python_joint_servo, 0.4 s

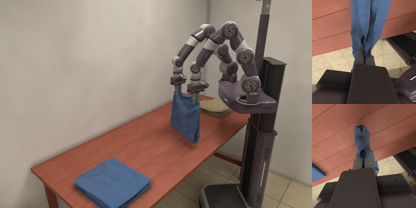R joints -16 33 -4 110 -1 43 75, 435 -85 1129, -4 -2 -100, -85 -52 4, 9. L joints -19 17 6 126 3 34 -52, 347 84 1129, -4 -2 -100, -93 -37 5, 8. Torso joints 856. Base. Camera 648 1474 1690, -3 -93 -38, -100 4 -2
right.servo_j([-0.275, 0.569, -0.068, 1.927, -0.011, 0.751, 1.310])
right.gripper.move(0.009)
left.servo_j([-0.329, 0.293, 0.099, 2.192, 0.057, 0.592, -0.914])
left.gripper.move(0.008)
torso.move(0.856)
base.move(0.000, 0.000, 0.000)

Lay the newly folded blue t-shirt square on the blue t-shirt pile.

right.servo_j([-0.400, 0.502, -0.052, 2.019, 0.009, 0.737, 1.583])
right.gripper.move(0.005)
left.servo_j([-0.180, 0.229, 0.112, 2.272, 0.048, 0.588, -1.210])
left.gripper.move(0.004)
torso.move(0.858)
